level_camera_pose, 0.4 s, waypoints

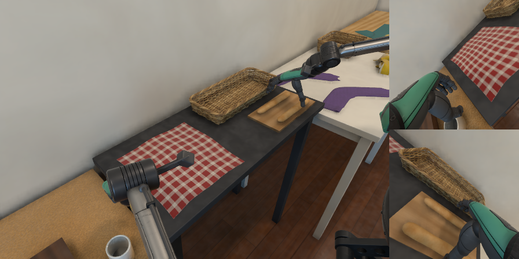R 329 503 826, 0 100 0, -69 0 73, 96, tips 15 -25 116, 21 119 116, 4 119 117, -13 120 113, -28 113 95. L -139 487 351, 1 100 0, 52 0 -85, 41, tips 15 -19 124, 21 -74 126, 4 -75 125, -12 -75 122, -27 -77 109. Base. Camera 1396, -1 61 79, 100 2 0
R582626457500600500431500573096t500500500i500500500m500500500r500500500l500500500 L465622338501600500552500415041t500500500i500500500m500500500r500500500l500500500 B500500500

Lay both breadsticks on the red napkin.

R583627456500600500432500573096t500505503i500496503m500495503r500496503l500498501
